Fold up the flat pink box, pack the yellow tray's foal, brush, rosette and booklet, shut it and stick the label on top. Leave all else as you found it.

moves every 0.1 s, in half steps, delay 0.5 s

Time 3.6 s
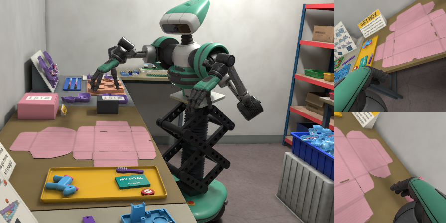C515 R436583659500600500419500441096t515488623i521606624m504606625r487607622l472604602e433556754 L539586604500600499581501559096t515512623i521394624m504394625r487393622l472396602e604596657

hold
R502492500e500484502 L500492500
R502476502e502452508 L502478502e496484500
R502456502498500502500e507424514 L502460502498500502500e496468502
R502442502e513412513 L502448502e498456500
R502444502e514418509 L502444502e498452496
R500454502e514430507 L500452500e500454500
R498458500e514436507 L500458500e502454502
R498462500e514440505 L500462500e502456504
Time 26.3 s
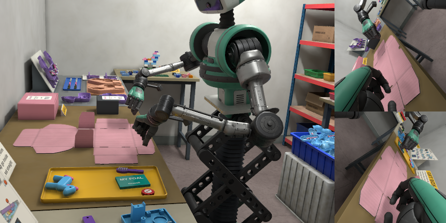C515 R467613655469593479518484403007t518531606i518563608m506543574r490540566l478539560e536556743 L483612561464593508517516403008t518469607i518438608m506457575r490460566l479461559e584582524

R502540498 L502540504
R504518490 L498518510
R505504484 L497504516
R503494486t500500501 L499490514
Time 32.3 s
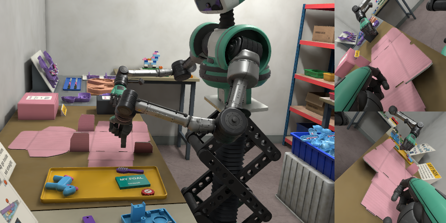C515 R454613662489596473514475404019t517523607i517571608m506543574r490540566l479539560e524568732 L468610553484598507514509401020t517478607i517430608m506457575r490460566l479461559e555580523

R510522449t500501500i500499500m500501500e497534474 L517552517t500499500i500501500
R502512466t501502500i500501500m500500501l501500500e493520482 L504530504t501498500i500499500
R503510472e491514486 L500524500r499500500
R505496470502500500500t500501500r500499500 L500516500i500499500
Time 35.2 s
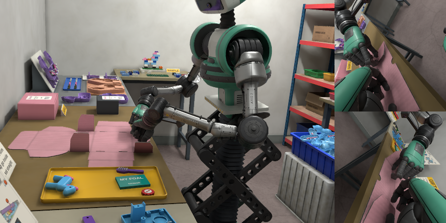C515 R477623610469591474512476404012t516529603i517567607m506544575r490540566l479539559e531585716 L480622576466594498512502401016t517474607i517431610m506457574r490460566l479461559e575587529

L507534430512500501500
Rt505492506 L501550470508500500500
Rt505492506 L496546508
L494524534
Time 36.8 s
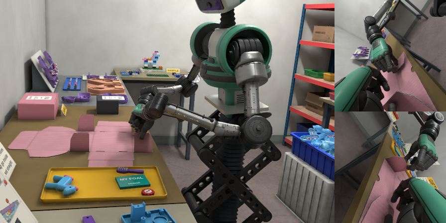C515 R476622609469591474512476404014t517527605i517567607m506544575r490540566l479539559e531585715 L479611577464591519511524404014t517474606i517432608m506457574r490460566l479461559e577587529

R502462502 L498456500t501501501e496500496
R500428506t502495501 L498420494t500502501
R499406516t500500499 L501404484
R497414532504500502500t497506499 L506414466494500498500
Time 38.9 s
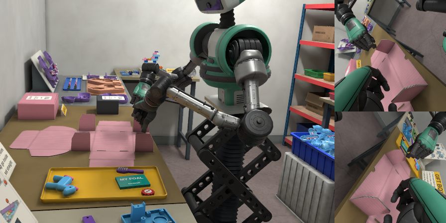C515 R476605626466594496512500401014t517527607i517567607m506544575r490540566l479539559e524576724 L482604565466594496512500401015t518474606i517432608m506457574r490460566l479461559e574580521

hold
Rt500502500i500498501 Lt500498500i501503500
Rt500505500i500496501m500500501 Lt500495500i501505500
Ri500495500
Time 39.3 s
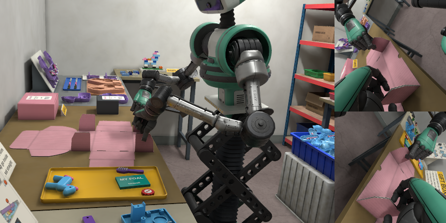C515 R476611625466594496512500401014t517527607i517567607m506543574r490540566l479539559e526578723 L482611565466594497512501401015t518474606i517432608m506457574r490460566l479461559e577582523

Ri501494500 Li500505500
Ri501494500m500500501 Lt500498500i500505500
Rt500501500i501495500 Lt500498500i500505500
Rt500502500i500494500 Lt500497500i501505500
Rt500503500i500495500 Lt500497500i501505500
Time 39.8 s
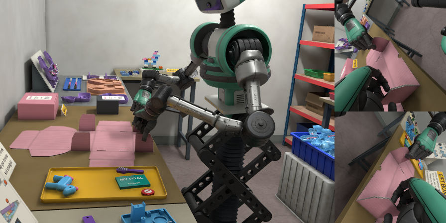C515 R476611625466594496512500401009t517530607i517565608m506543574r490540566l479539559e526578723 L482611565466594496512501401010t518471606i518436608m506457574r490460566l479461559e577582523

Rt500504500i501494500 Lt500497500i501505500
Rt500504499i501496499 Lt500497500i500505500
Ri500499499 Lt500497500
Rt500503500 Lt500496500
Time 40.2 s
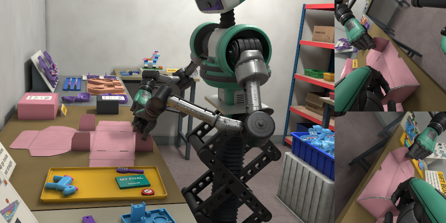C515 R476611625466594496512500401003t517532607i519558608m506543573r490540566l479539559e526578723 L482611565466594496512500401004t518468606i518442608m506457574r490460566l479461559e577582523

Rt500503500 Lt500498498i501503497
Rt500501500 Lt501492495i502509494m500500497r500500497l500499498
Rt501505497i502493496m500501500r500501499l500500499 Lt502486491i503515489l500500497
Rt502511493i503488492m500500497r500500497l500500497 Lt502485491i503515489m500500497r500500497l501500497
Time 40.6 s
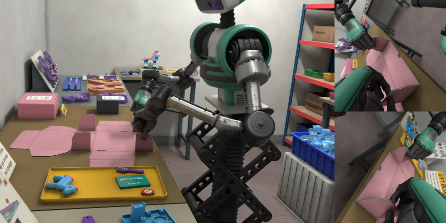C515 R476612625466594496512500401000t517537606i519553609m506543573r490540566l479539559e526578723 L482611565466594496512500401000t518464606i519448608m506457574r490460566l479461559e577582523

R500502504t502515490i503484489m500500497 L500500502t502484491i503516489m500500497r500500497l501499498
R495502516500498500500m500500497r500500497l501500497 L499500514498498500500m500500497r500500497l501499498
R489500531500496500500t503516490m500500497r500500497 L497500530498496500500m500500497r500500497l500500498
R486500539500494500500m500500497r500500497l501501498 L498500538500494500500m500500497r500499497l500500498
R484498541500494500500m500500497r500500497l500500498 L498500540
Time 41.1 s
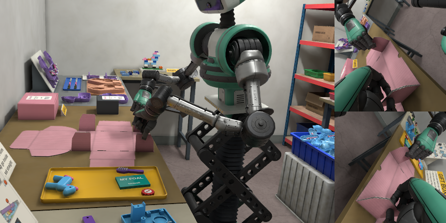C515 R476612625466594496512500401000t518539606i519553608m506543573r490540566l479539559e526578723 L482611565466594496512501401000t518463606i519448607m506457572r490460564l479461557e577582523

R486498539500496500500t502514491i503486491m500500497r500500497l500500498 L498500540500496500500t502484490m500500497r500499497l500499498
R488498537502496500500t502513492m500500497l500500498 L498500536500494500500
R491498522t501509495i502491495m500500497r500501497l500501498 L497500522
Rt501507496i501492496m500501498 L498500508m500499498r500499499l500499499
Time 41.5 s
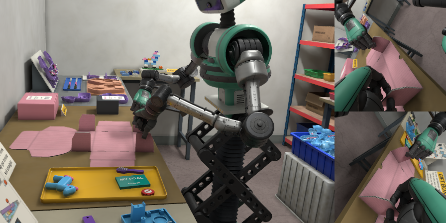C515 R475612628466594495514500401000t518539606i519553608m507544569r490540562l479540555e527576726 L482611568466594495513500401000t518463606i520449608m506457568r490460561l479460554e576583524

R500498500500500500500l500501499
R500498500m500501499r500502499l500501499
Lm500499499r500499499
Rt501505497i501494497 Lt501488493i502512491m500499500
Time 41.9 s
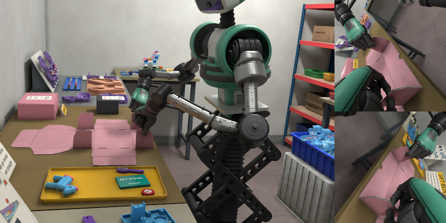C515 R472612636466594494517500402000t517539606i519553608m507544565r490540559l479540553e528570732 L482611576466594494517500401000t518463606i520449608m507457565r490459557l478459552e575585527

Rt500502499i500498499r500499500 Lt501496498i501504498m500500501
Rt500499500i500501500 Lt500501500i500499500m500501500r500501501
Rt500499500m500500501 Lt500502500m500501500
Rt500498500i500502500 Lt500502500i500498500
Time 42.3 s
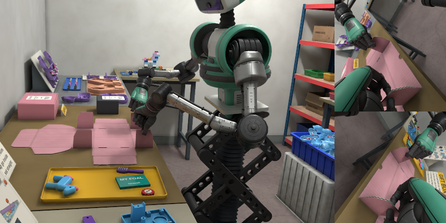C515 R472611637467594494518500402000t517539606i519553608m507545563r490542556l478541551e528569732 L481611577466594494517500402000t518463606i520449608m507456563r490458556l478458551e574586527

R502500500t500498500i500503500 Lt500503500i500498500
Rt500494501i499507500m500499502r500499502l500499501 Lt500506500i499493500m500500502r500500501l500501501
Rt500491498i499512499m500499505r500500504l500499503 Lt499510501i498487500m500500506r500500503
Rt499487500i498515499m500500506r499501505l501497504 Lt498513501i497483500r500501503l501502505
Rt498486501i498515499m500500506r500500506l501499505 Lt498514502i498483500m500500506r500501507l501501504
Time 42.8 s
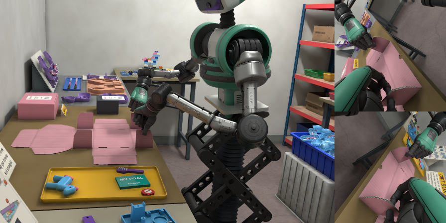C515 R472611637467594494518500402000t517537607i519554609m507545563r491541556l478542551e528569732 L481611577466594494517500402000t518464606i520448608m507456563r490458557l478458551e574586527

Rt499491501m500500505r500499504 Lt498509500m500500505r500501505
Rt499495500m500499504r500499503l500499503 Lt499503499i499495499m500500504r500500504l500500502
Rr500500502l500500502 Lt500500499m500500503
Rr500500502l500500502 Lr500500502l500500502
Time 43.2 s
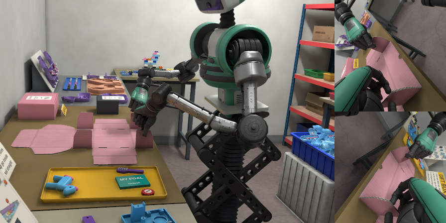C515 R472611637467594494518500402010t517529606i518564608m507544567r491541559l478540553e528569732 L481611577466594494517500402011t517473606i518437608m507456567r490459559l478459552e574586527

Ll500500502
Rt501500500m500500501
hold
hold
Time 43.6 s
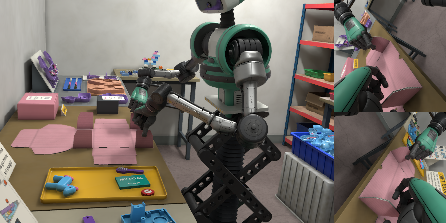C515 R472611637467594494518500402027t516518607i516576607m507543573r490540564l479539558e528569732 L481611577466594494517500402029t515483607i516424608m507456573r490460565l478460557e574586527

L500498500l501501501
hold
R498492500 L500492498
R494462504500500498500 L498462492500500498500
R485434513500500496500 L491436482502500496500
R462444534497500488500 L476446455508502490500e457490486
R440472555495498480500 L462474426511502483500e453488486
R427492567493498476500 L454492410513502479500e449484486
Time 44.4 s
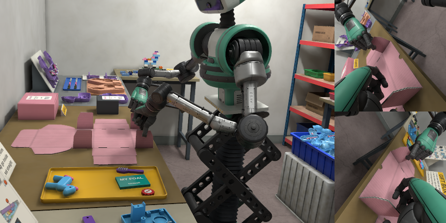C515 R472611637467594494518500402027t516518607i516576607m507543574r490540566l479539559e528569732 L481611577466594494517500402029t516483607i516423607m507456574r490460566l479461560e574586527

R425498568493498476500 L452498408513502479500
R425502568495498476500 L454502410513502479500
R427504567495498476500 L456504410513500479500
R427508567495498476500 L454508408513500479500
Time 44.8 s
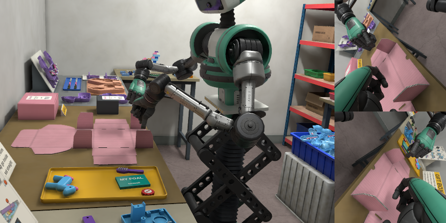C515 R469602641470595493518499402027t516518607i516577607m507543574r490540566l479539559e525566733 L479601573469595496517502401029t516483607i516423607m507456574r490460566l479461560e569584525

R431518561495498478500 L456518414511500481500
R454548540497500484500 L471548443507500488500
R479572519 L489572474502500494500
R496556508 L500554492
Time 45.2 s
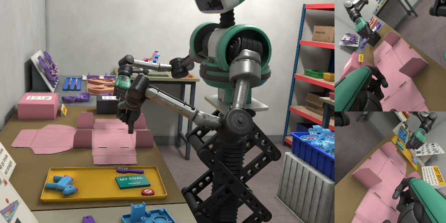C515 R454601655487598488519490402027t516518607i516577607m507543574r490540566l479539559e519565731 L470600554484598507516509402029t516483607i516423607m507456574r490460566l479461560e557580522

L502520500
R502502502
hold
R500506500 L500506500
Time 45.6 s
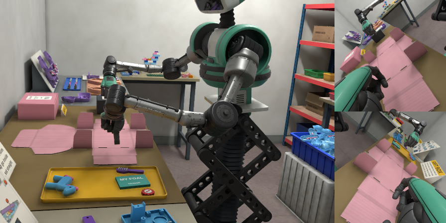C515 R441606666503599483518483403027t516518607i516577607m507543574r490540566l479539559e510566723 L462605538496599516517516403029t516483607i516423607m507456574r490460566l479461560e545575521

R498534500 L500536500
R500564498 L502564502
R502564496 L502562502
R502542496 L500540504
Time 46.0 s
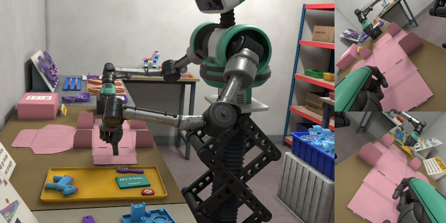C515 R440613667503599484518484403027t516518607i516577607m507543574r490540566l479539559e510567722 L462612538497599516518516403029t516483607i516423607m507456574r490460566l479461560e545576523

R502516490 L499518512
R503504484 L499504518
R503504486t499500500 L499502514
R502504492
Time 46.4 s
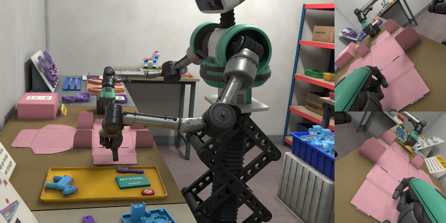C515 R440620667503599484518484403027t516518607i516577607m507543574r490540566l479539559e510569720 L462619538497599515518516403029t516483607i516423607m507456574r490460566l479461560e545577524

Lt501499500
hold
L498500502
R502492494 L498492504
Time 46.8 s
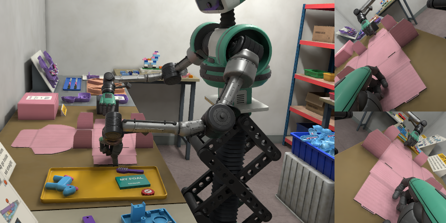C515 R440625665502599484518484403027t516518607i516577607m507543574r490540566l479539559e510571718 L462624540497599515518515403028t516483607i516423607m507456574r490460566l479461560e545578526

R502480492 L496480506
R502468490 L496470508t500498499
R503464488t500502498 L499464512t499497498
R505460482 L499460516
R505458476t499503498 L497458522
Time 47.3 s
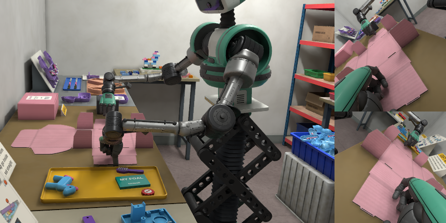C515 R441625665502599485518485403028t516517607i516577607m507543574r490540566l479539559e510571718 L462624540497599515518515403029t516483607i516423607m507456574r490460566l479461560e545578526

R507458468t499504498 L493458532t498496498
R506460460 L494462540
R508466454 L492468546
R508470454t500499500 L492470546t500501500
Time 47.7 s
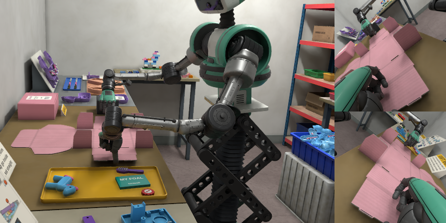C515 R441620664502599485517485403030t516515608i516577607m507543574r490540566l479539559e510570719 L462619541497599515518515403030t517484608i516423607m507456574r490460566l479461560e545578525

R512480447t500498501 L490478553t501502501
R511488441 L491488558
R511502441 L489502559
R511514441 L489512559
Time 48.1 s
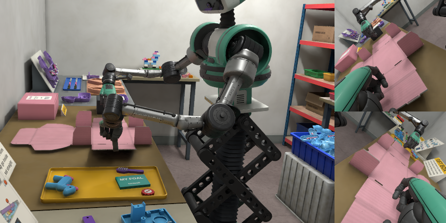C515 R442611658503599485518484403026t516519606i516577607m507543574r490540566l479539559e509569719 L461611546497599515518515403026t516481606i516423607m507456574r490460566l479461560e544578525

R511530437 L489528561
R511544437 L489544563
R510562453 L494562546
R505568476500500500500 L497568526
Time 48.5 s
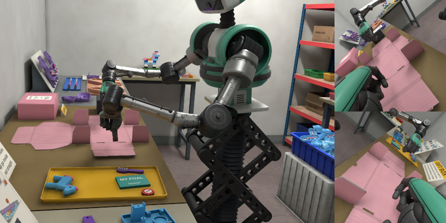C515 R444607647503599485518484403027t516518606i516577607m507543574r490540566l479539559e508570716 L459606557497599515518515403027t516482606i516423607m507456574r490460566l479461560e542579528

R502548490 L498550510
R500516498 L500516502
R502472502 L502470498
R500434508e491480520 L502434492
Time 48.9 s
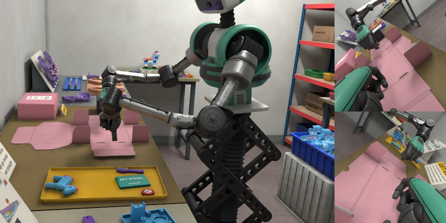C515 R446613634503599485518484403027t516517607i516577607m507543574r490540566l479539559e506574710 L456612570497599515518515403028t516482606i516423607m507456574r490460566l479461560e540582534

R497414522e487472529 L503416478
R492416538 L506416462
R489430559 L511430441
R487446575 L513448425
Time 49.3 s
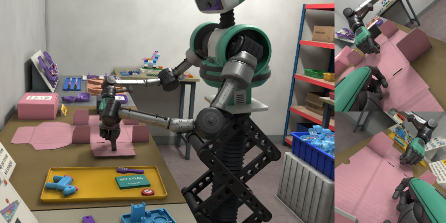C515 R447623631503599485518484403027t516517607i516577607m507543574r490540566l479539559e507577706 L456622574497599515518515403028t516482606i516423607m507456574r490460566l479461560e541584537

R486474589 L516476411
R482498597 L518498403
R483512599 L519512401
R482520595 L518520405
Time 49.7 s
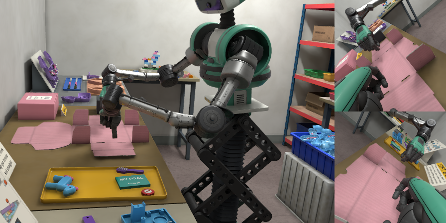C515 R446607635503599485518484403027t516517607i516577607m507543574r490540566l479539559e506572711 L457607569497599515518515403028t516482606i516423607m507456574r490460566l479461560e540581532

R487544573 L513546427
R492566546 L508566456
R497550520 L503550480
R498518506 L502518494
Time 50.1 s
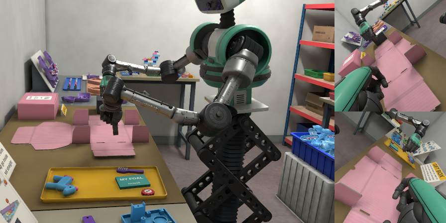C515 R443601653503599484518484403027t516517607i516577607m507543574r490540566l479539559e507568719 L460600551497599515518516403028t516482606i516423607m507456574r490460566l479461560e542577525

hold
hold
L500500500
hold
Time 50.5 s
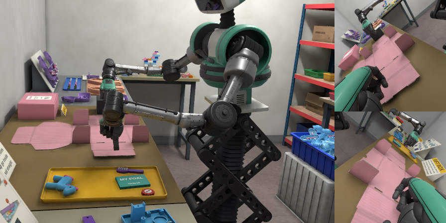C515 R440610668503599484518484403027t516517607i516577607m507543574r490540566l479539559e510567722 L463609536497599516518516403028t516482606i516423607m507456574r490460566l479461560e545575522

R507500480498500500500 L498500504502500500500
R519502443496498500500 L498500510506498500500
R528502415494498500500 L501502514508498502500
R532500404492498502500e505520484 L501504516508498502500
